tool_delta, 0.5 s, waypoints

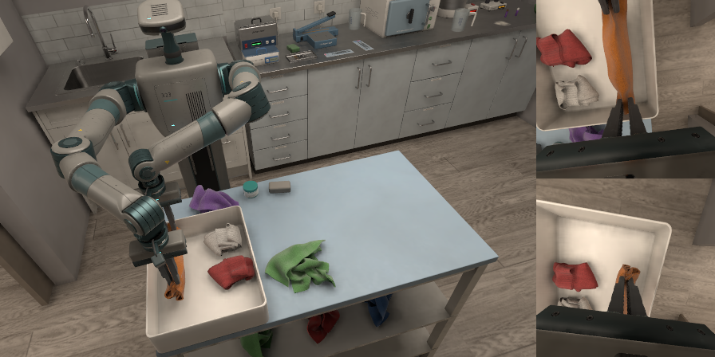R -320 805 520, 0 100 0, -96 0 -26, 7. L -369 804 704, 0 100 0, -96 0 -26, 13. Base. Camera 1761, -5 66 75, 100 7 0

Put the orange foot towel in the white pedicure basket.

R501501551500500500499 L501501551500500501495 B500500500
